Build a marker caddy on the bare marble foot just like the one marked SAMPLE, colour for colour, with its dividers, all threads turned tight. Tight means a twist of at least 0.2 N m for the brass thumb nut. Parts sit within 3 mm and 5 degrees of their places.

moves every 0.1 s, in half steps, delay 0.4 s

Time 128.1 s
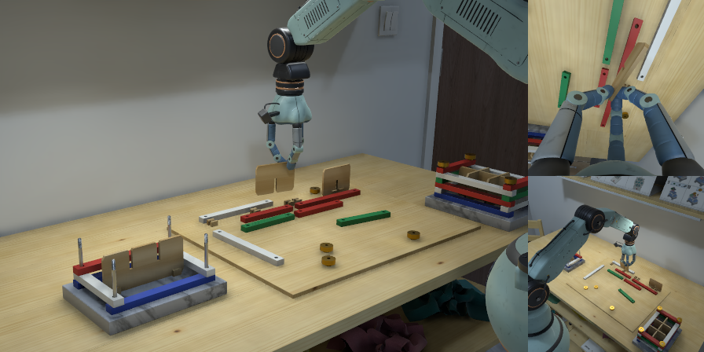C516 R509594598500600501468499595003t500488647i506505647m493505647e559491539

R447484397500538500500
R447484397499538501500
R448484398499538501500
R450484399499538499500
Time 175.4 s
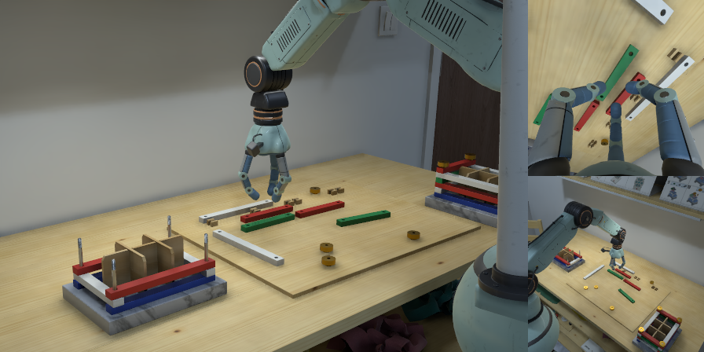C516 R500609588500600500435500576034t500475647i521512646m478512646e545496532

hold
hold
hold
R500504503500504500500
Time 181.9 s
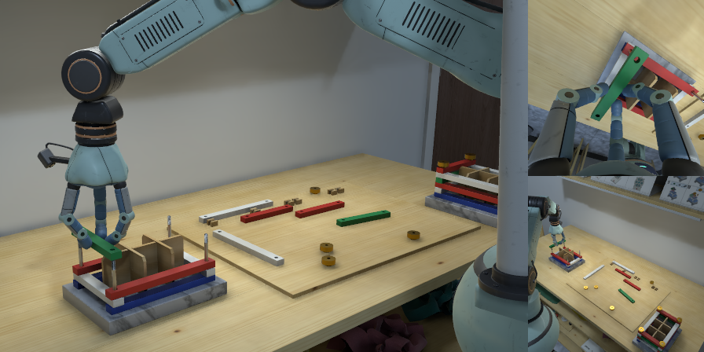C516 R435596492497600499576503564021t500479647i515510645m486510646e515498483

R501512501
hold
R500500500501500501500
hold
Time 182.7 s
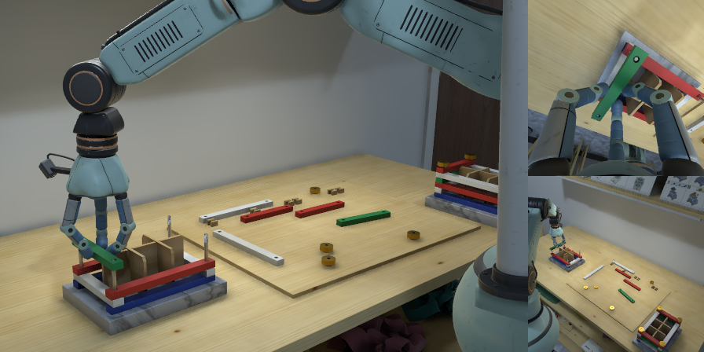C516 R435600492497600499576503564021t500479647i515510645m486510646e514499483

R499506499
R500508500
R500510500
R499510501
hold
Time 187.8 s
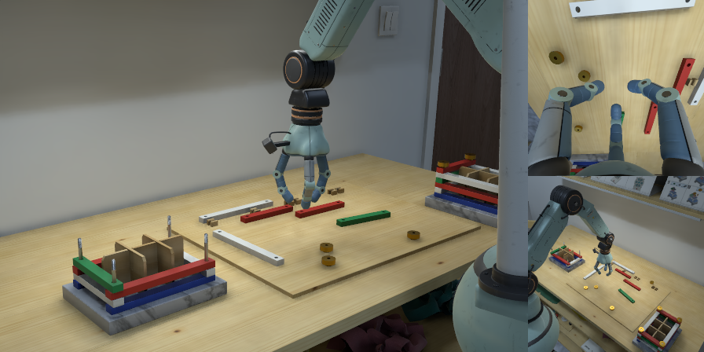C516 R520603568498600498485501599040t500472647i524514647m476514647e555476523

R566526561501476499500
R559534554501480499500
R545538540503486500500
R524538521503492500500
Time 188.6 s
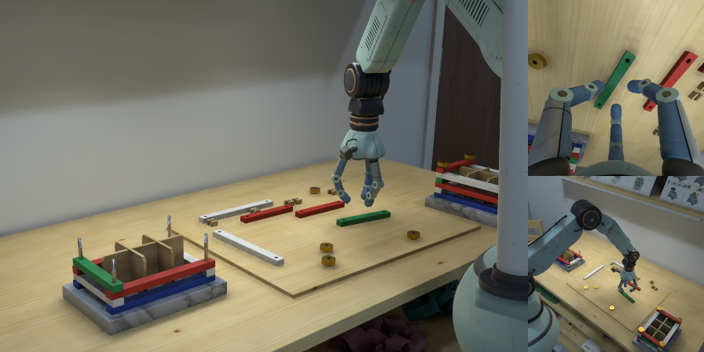C516 R552614596499600500450500586040t500472647i524514647m476514647e570488541

hold
R500502500
R500506500
R500510500500502500500
R500512500
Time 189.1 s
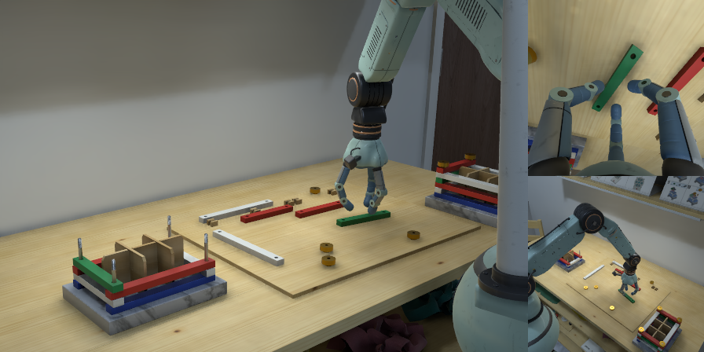C516 R553616597500600500449500586040t500472647i524514647m476514647e569489542

R501512499500502500500
R501512499
R500512500500502500500
R500510500
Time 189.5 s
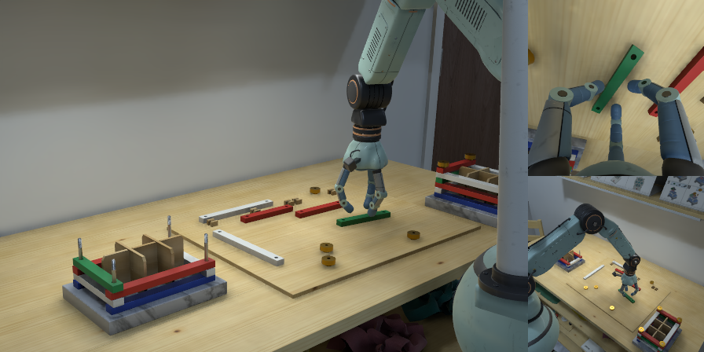C516 R553618597500600500449500586040t500472647i524514647m476514647e569490542

R500510500500502500500
R500512500
R500508500501502501500
R500500500500500500500
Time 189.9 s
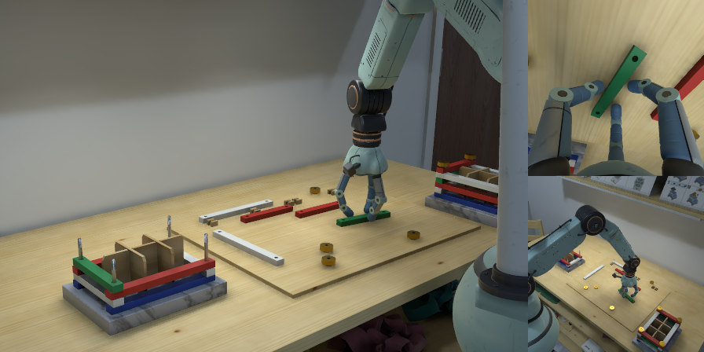C516 R553621597500600500451500587040t500472647i524514647m476514647e569492543

hold
R500500500i500501500
hold
hold
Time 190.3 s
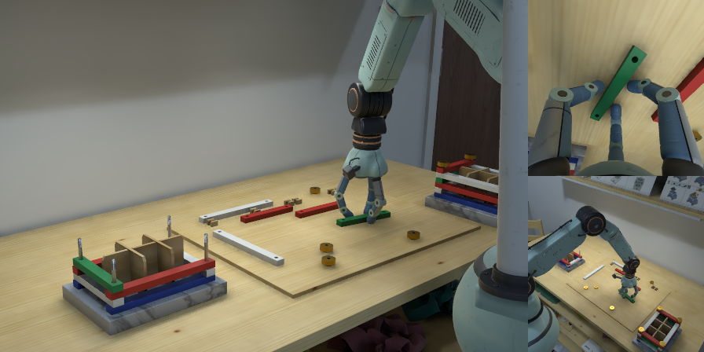C516 R553622597500600500451500587040t500472647i524514647m476514647e569493544

hold
Rt500507500i494496500m506496500
Rt500512500i489494500m510494500
Rt500512500i489494500m510494500
Rt500503499i495497498m505497498
R499498499t500503497i495497496m504497497
R493482493500496500500i497496496m502497497
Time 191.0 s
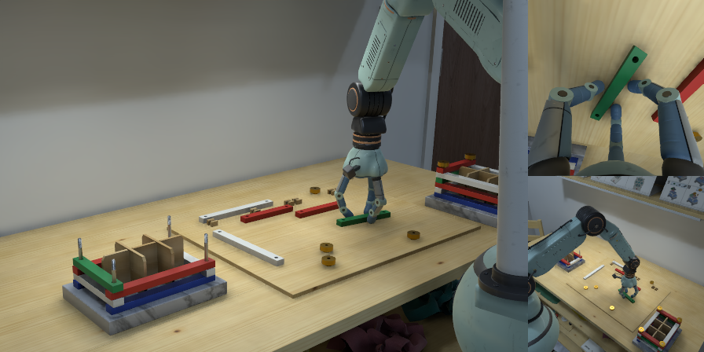C516 R553622597500600500451500587038t500473647i524514647m476514647e569493544

R481462482500488500500t500508498i496495499m503495499
R461454460500478500500i498496500
R441458440500468500500t500507499i496496499m504496499
R426462429500458500500
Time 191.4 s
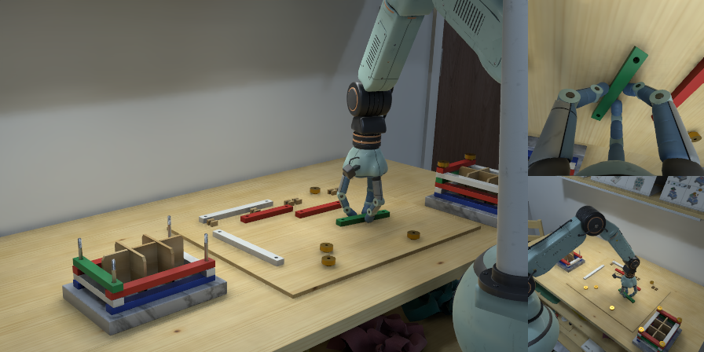C516 R553621597500600500451500587023t500479647i516510646m485510646e569493544

R422466425500454500500
R419470423497454500500
R418474421497454500500
R418476421500454500500
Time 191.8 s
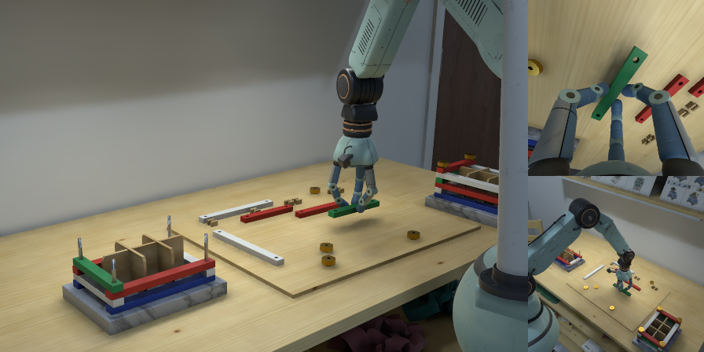C516 R544613588500600501438499578020t500480647i514510646m486510646e565484536

R416474420500452500500
R419476420497452500500
R418476421499452501500
R419476423499454501500
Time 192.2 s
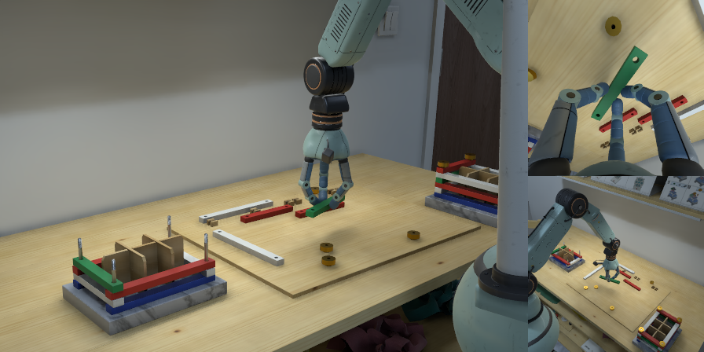C516 R527606571500600500415500552018t500480648i512510645m488510645e557477525

R418476421499454501500
R418476421497454500500
R419476423499454499500
R420478421500454500500
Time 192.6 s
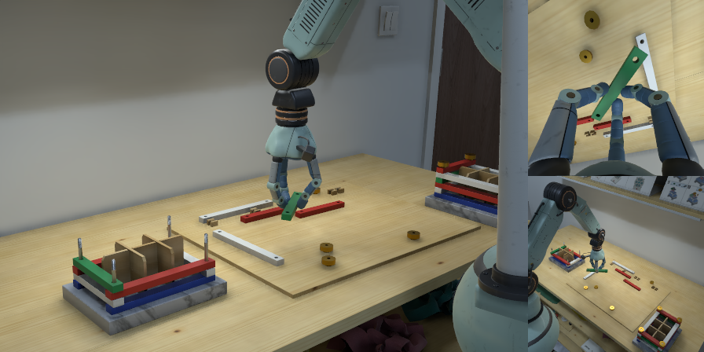C516 R509601554500600501402500518018t500480648i512510645m488510645e550473514

R422480422499456501500
R422482425499456501500
R426488429499458501500
R434494436499462501500
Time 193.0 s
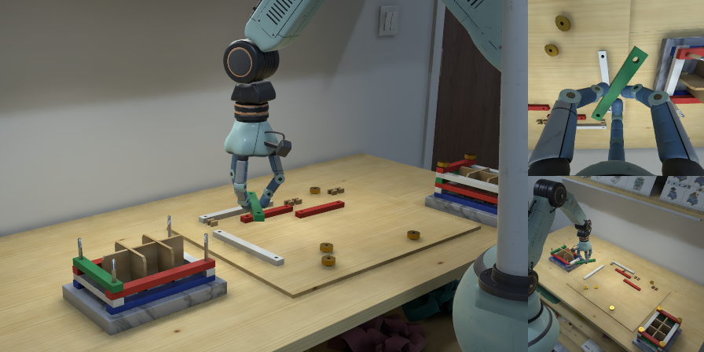C516 R488594534501600501402501478018t500480648i512509645m488509645e542472502

R444502446499468501500
R461514463500478500500
R478522479500488500500
R491514492
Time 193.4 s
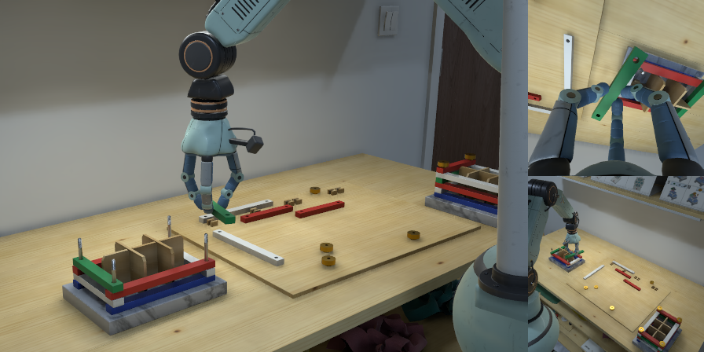C516 R474591520500600501413500451017t500480647i512509645m488509645e536474496

R499504499
R500500500499500501500
hold
hold
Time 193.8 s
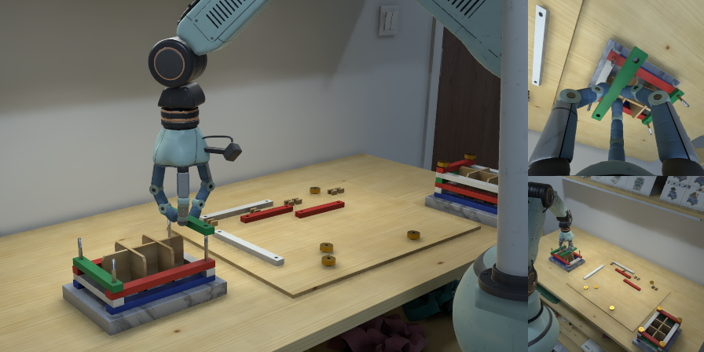C516 R464594511500600501423501436017t500480647i512509645m488509645e530479492

R500500511501500499500
R500502523503500497500
R499504530503500497500
R499504530503500497500
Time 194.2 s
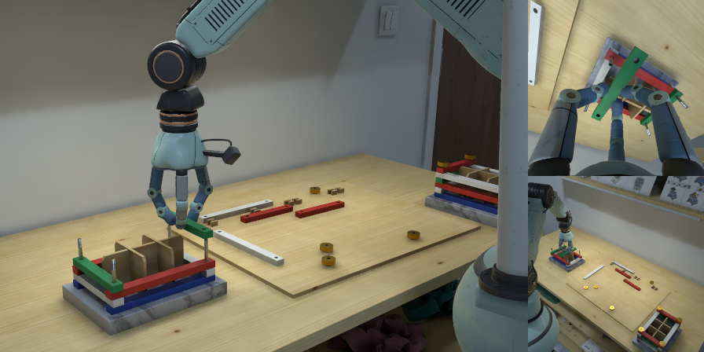C516 R464594511500600500423500436017t500480647i512509645m488509645e530479492

R501504525503500497500
R500504520504500498500
R500506511
R500508503
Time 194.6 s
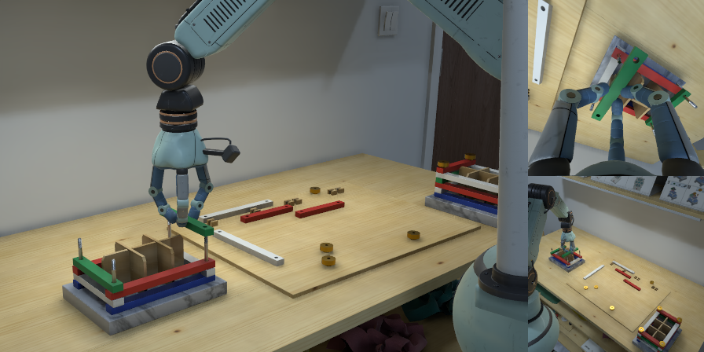C516 R464594515501600501423502436017t500480647i512509645m488509645e529480494

R500510500
R500512500
R500514500
R500514500
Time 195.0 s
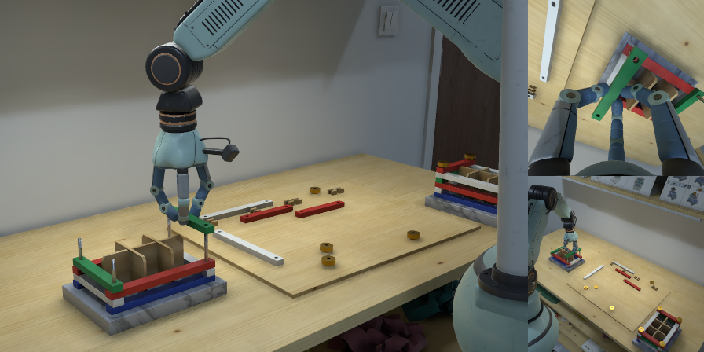C516 R464596519502600504423504436017t500480647i512509645m488509645e529482495

R500510500
hold
hold
hold
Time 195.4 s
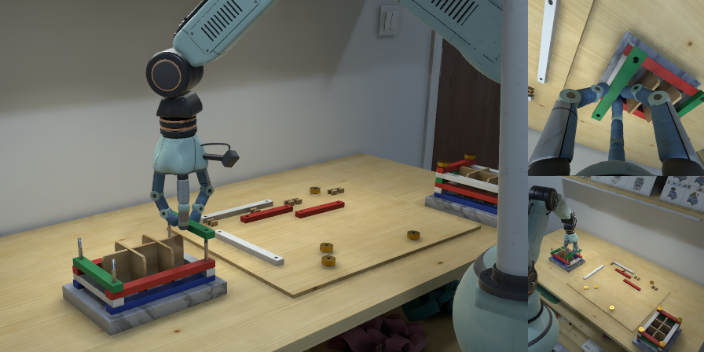C516 R464598519502600504423504436018t500480648i512510645m488510645e528483496

R500500500499500499500
R500500500500500497500
R500504500
R499508499
R500510500
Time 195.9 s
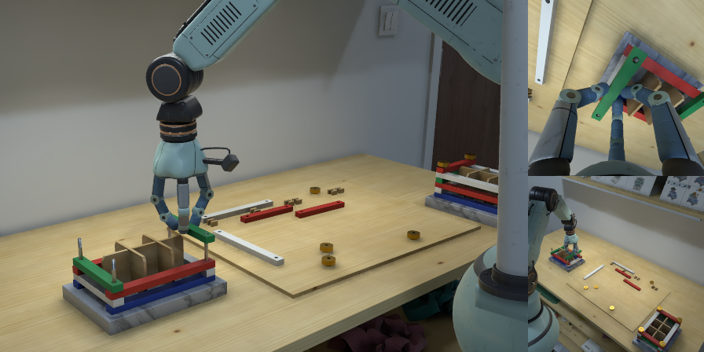C516 R464599519502600504423504436018t500480648i512510645m488510645e527484496

R500510500
R500508500
hold
hold
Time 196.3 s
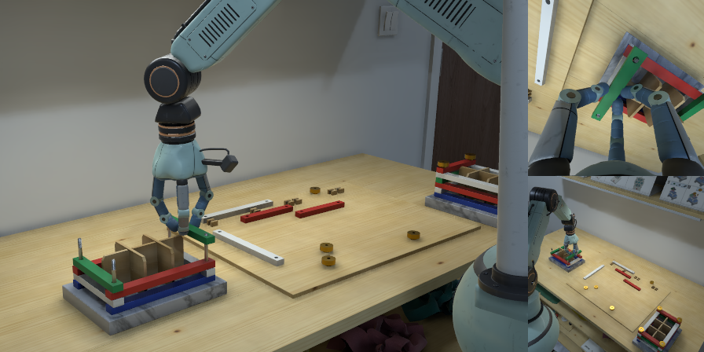C516 R464601519504600504423505436018t500480648i512510645m488510645e526485496

hold
R500518500501500499500
R499534499
R499532499
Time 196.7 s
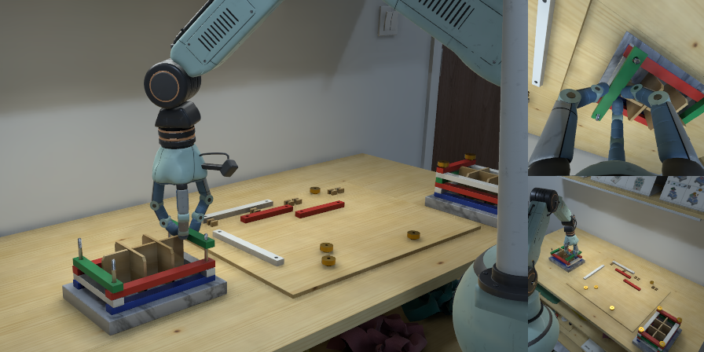C516 R464602519504600504423505436018t500480648i512510645m488510645e526486496

R500522500
R501512501
hold
hold
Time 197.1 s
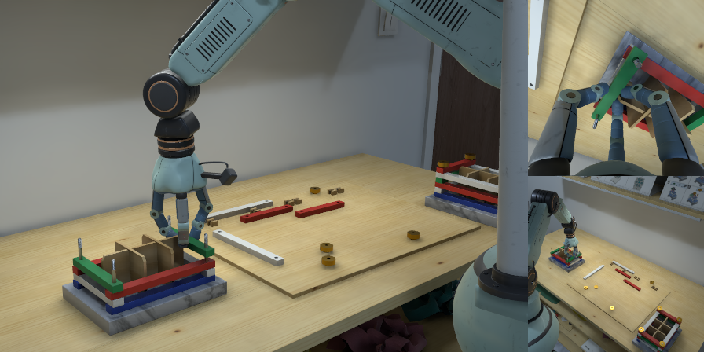C516 R464607519505600504423506436018t500480648i512510645m488510645e524489496

Rt500503499i499498500m501498500
Rt500501500i500500501m501500500
R500500500t500498500i502501500m498501500
Rt500496500i504502500m496502500
Rt500491499i510504500m489504500
Ri511504501m489504501
Rt500496499i509502501m491502501
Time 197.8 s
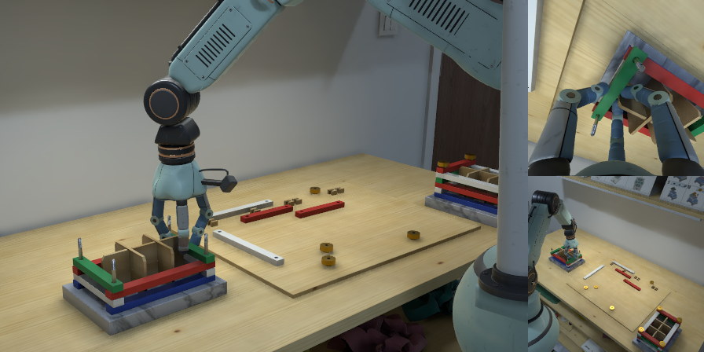C516 R464608519504600504423506436018t500479648i512510645m488510646e523490497

hold
hold
Rt500501500
R500488500
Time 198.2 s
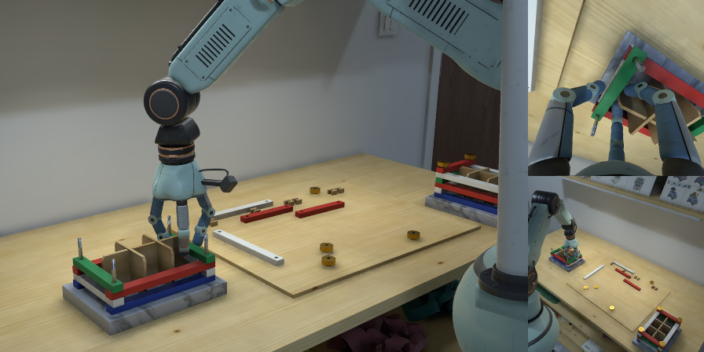C516 R464609519504600504423506436034t500472647i519513646m481513646e523490497

R500468500
R513460515499500501500
R532466542
R551486565497498503500
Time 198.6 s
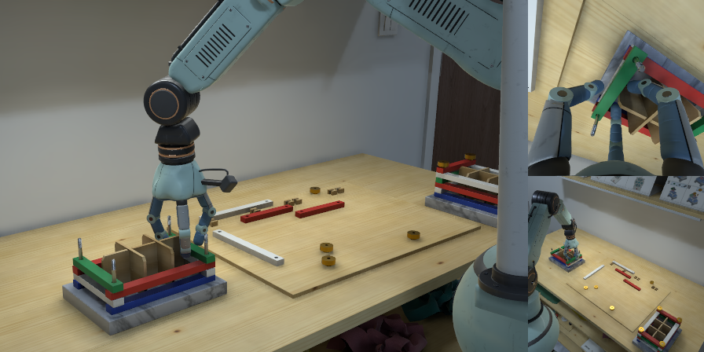C516 R464608519504600504423506436039t500472647i524514646m476514646e524489497

R564510578
R567526581496498502500
R564534578
R560538571499498501500
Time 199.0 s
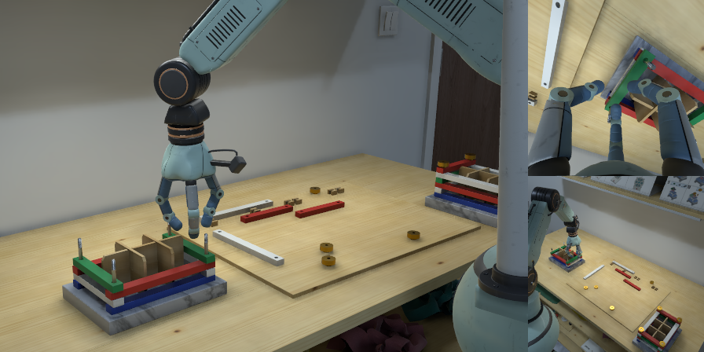C516 R470601527503600503424504435039t500472647i524514646m476514646e530483500

R552540561499498501500
R538540544499498501500
R522538526
R509526511
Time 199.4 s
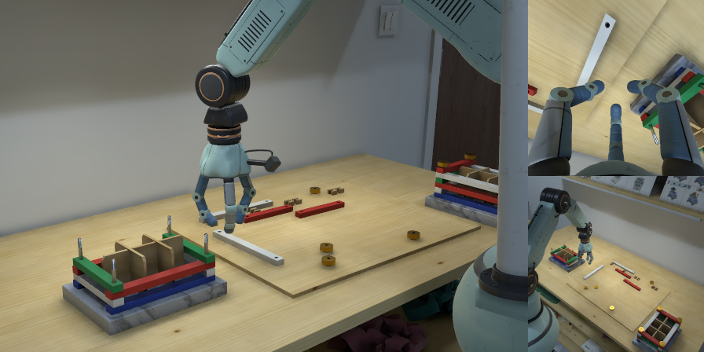C516 R484608544501600501425501434039t500472647i524514646m476514646e535485511

R503512503
hold
hold
R499500499
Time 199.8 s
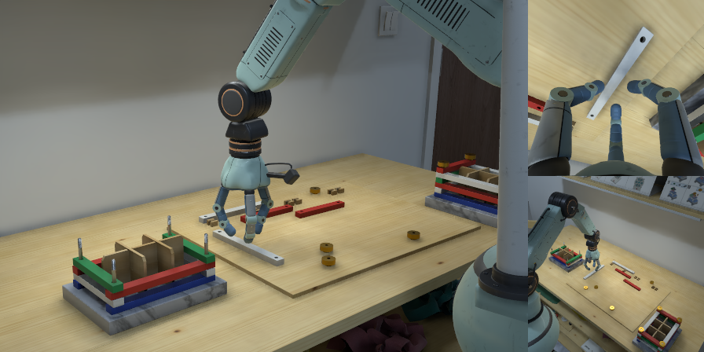C516 R490615551500600500425500433039t500472647i524514646m476514646e536488516

R496502502499502501500
R493504504
R494506506500502500500
R493508504
R494510503501502501500
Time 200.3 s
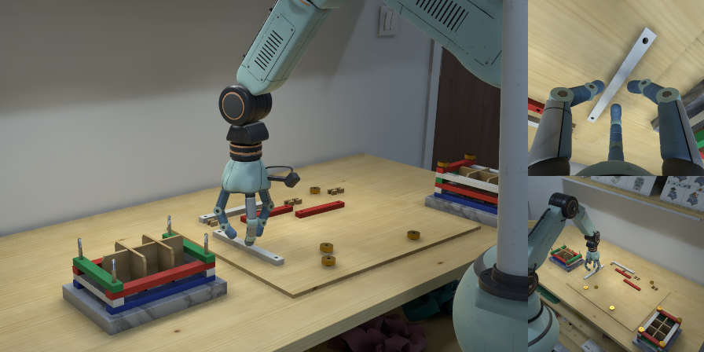C516 R490616551501600500425501434039t500472647i524514646m476514646e535489517

R499510501
R500510500
R500510500
R500510500
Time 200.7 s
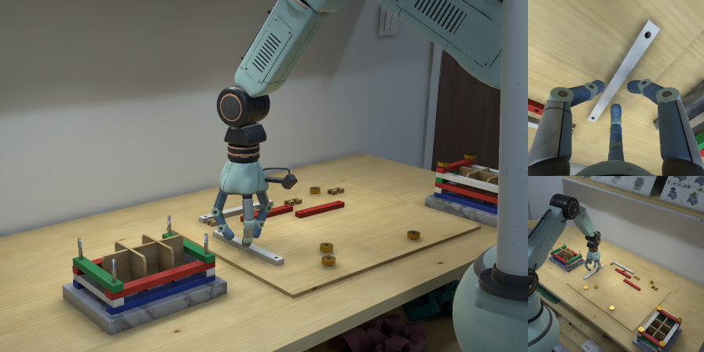C516 R488618552500600500424500435039t500472647i524514646m476514646e534491518

R500510500
R500510500
R500510500
hold
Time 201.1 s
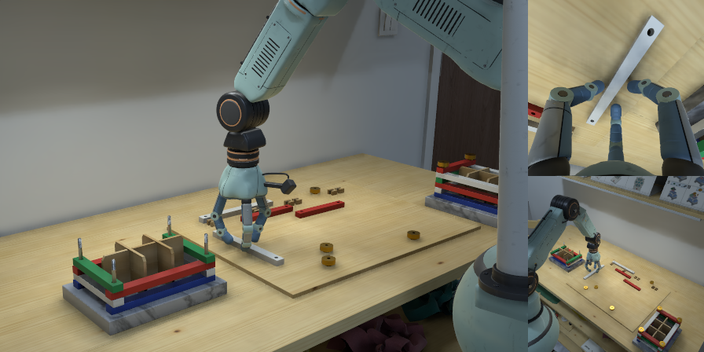C516 R488620552500600500424500435039t500472647i524514646m476514646e534493518

R500500500
hold
hold
hold
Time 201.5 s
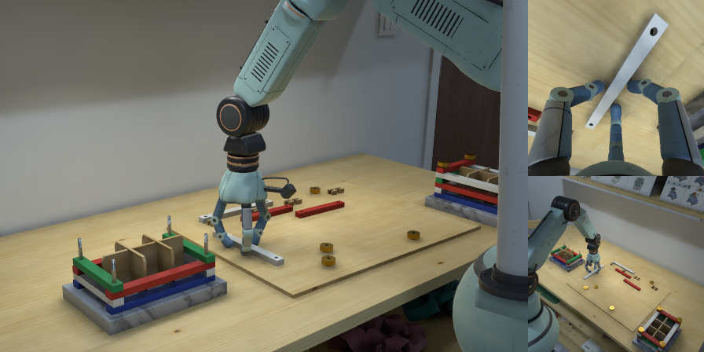C516 R488622552500600500424500435039t500472647i524514646m476514646e533494518

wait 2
Rt500506500i495497500m505497500
Rt500512500i490494500m510494500
Rt500512500m510494500
Rt500504499i497498499m504498499
Rt500504497i497498497m503497497
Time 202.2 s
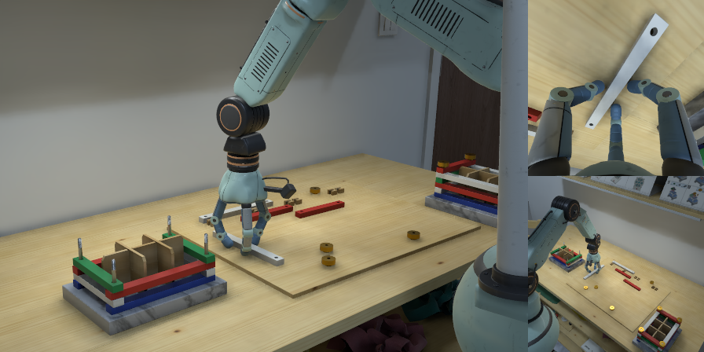C516 R488622552500600500424500435038t500473647i523514646m477514646e533493518

Ri498497498
R500496500t500509497i495495498m504495498
R500474500t500508498i495496499m505496499
R497448497500498500500
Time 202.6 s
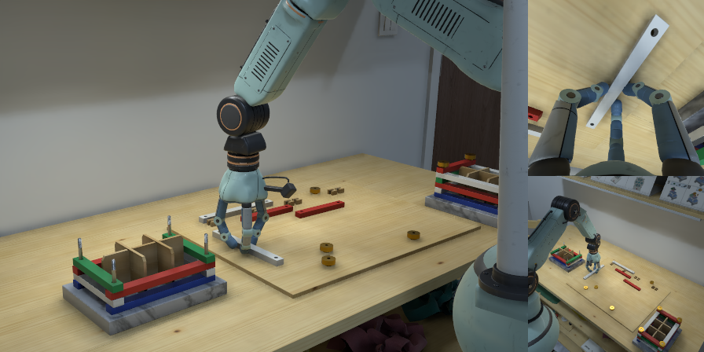C516 R488622552500600500424500435023t500479647i516510646m484510646e533493518

R493418487500490500500
R487400471499478499500
R475404448499460499500
R464420424499442499500
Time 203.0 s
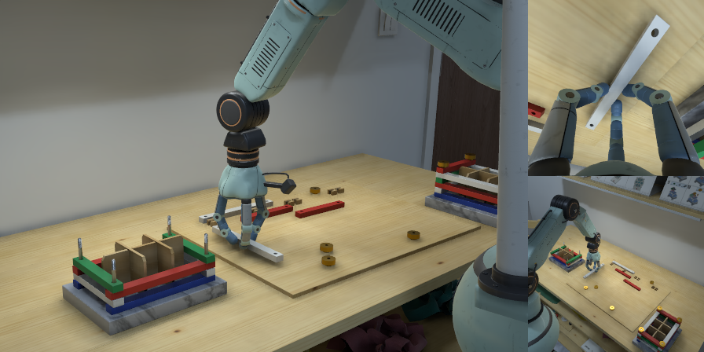C516 R488618552500600500424500435020t500480647i514510646m486510646e534492518

R456444405500428500500i499495499m500496499
R448466395500420500500
R448484389499418499500
R448494389497418500500
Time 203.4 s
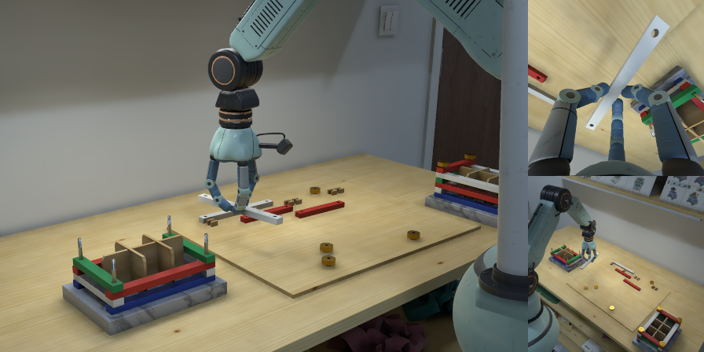C516 R484598543500600500441500419018t500480647i512510645m488510645e539480510

R453500396497422500500
R453502399497424500500
R457504412499432501500
R464508424499442501500
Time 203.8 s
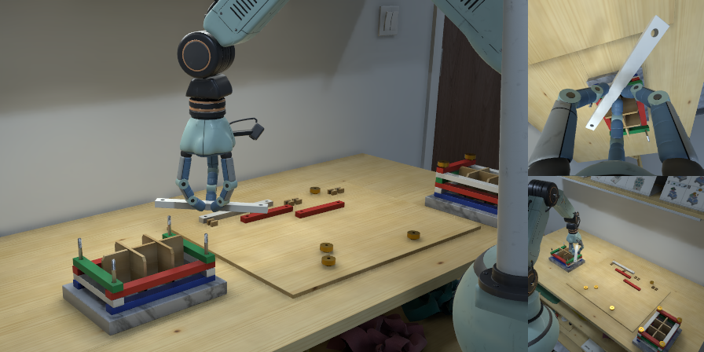C516 R473591520500600501497501400018t500480647i512509646m488510645e537474497

R476512447500460500500
R484514468500476500500i498496499m502496499
R493510485499488501500
hold
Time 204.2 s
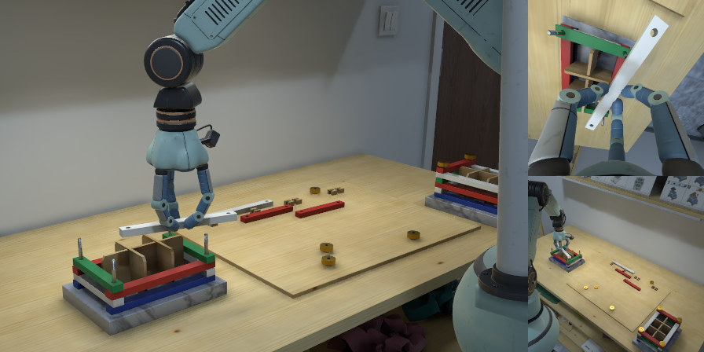C516 R464592499500600500550500414018t500480647i512509646m488510645e531476488

hold
hold
hold
R494502503503500500500
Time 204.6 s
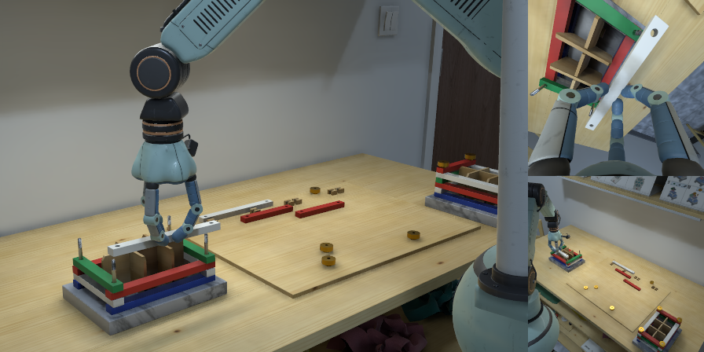C516 R461594493500600500564500423018t500480647i512510646m488510645e528479484

R489506503504498501500
R490506502504498501500
R493506502
R496506502503500500500
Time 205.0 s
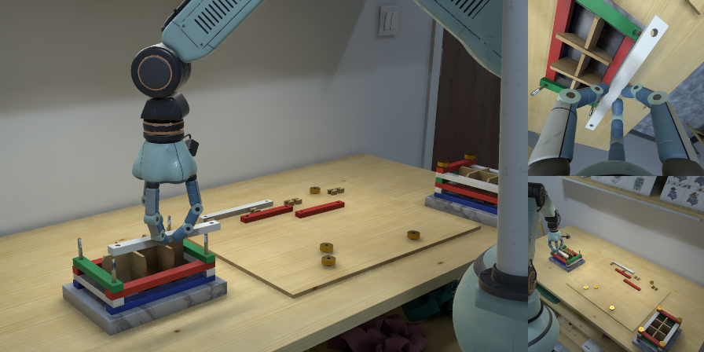C516 R460594493500600500564500423018t500480647i512510646m488510646e528478484

R499508501
R500510500
R500512500
R500514500
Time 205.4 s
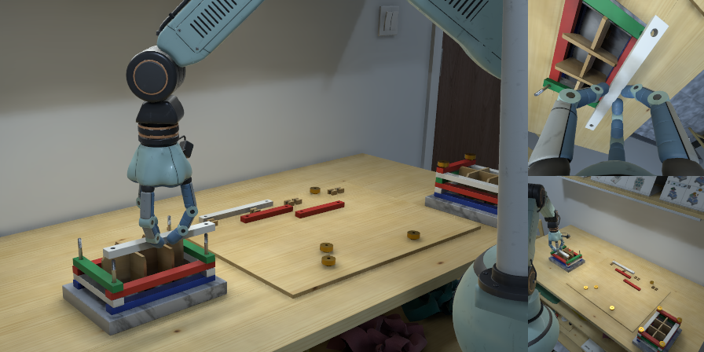C516 R458596494499600503564503424018t500480647i512510646m488510646e526480483

R500514500
R500510500
hold
hold
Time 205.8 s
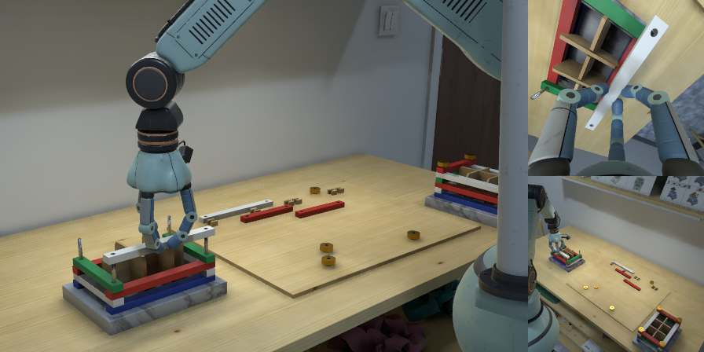C516 R458598494499600503564503424018t500480647i512510646m488510646e525482483

hold
R501502499
R500506497
R499510499
R500512500
R501512501
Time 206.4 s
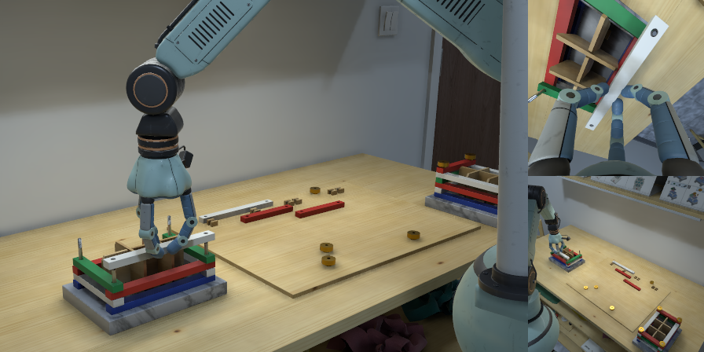C516 R458599494499600503564503424018t500480647i512510646m488510646e525482483

R500498500
hold
hold
hold
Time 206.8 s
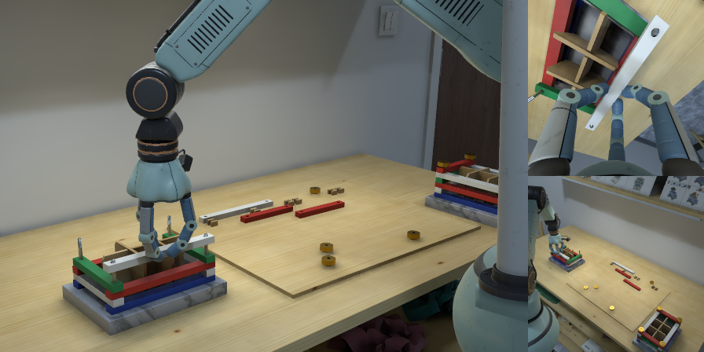C516 R458601493499600503564503424018t500480647i512510646m488510645e524483484

hold
hold
hold
R501498501501500501500
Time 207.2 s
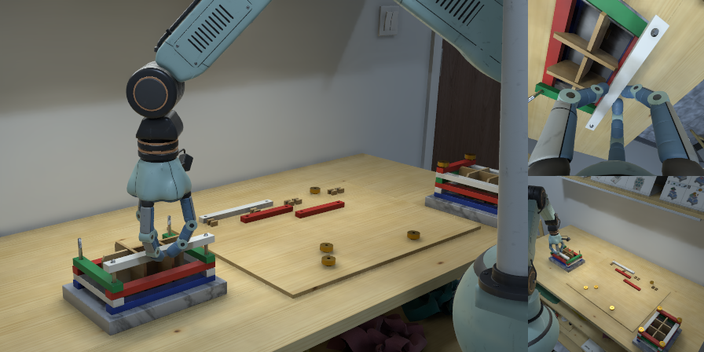C516 R458601493499600503564503424018t500480647i512510646m488510645e524483483

R501500501
R501504501
R500510500
R500510500
R500510500
R500510500
